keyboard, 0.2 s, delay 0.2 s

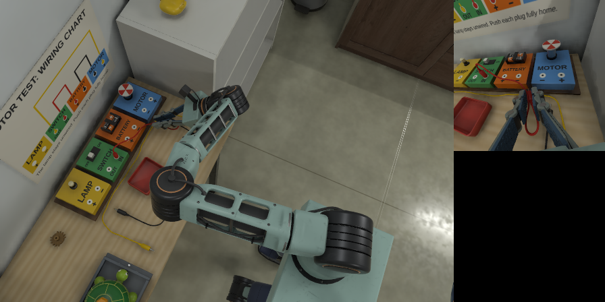R -152 1089 515, -79 61 5, 9 3 100, 12. Base. Camera 1140, 5 93 36, 100 -5 0

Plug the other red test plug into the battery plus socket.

> x12
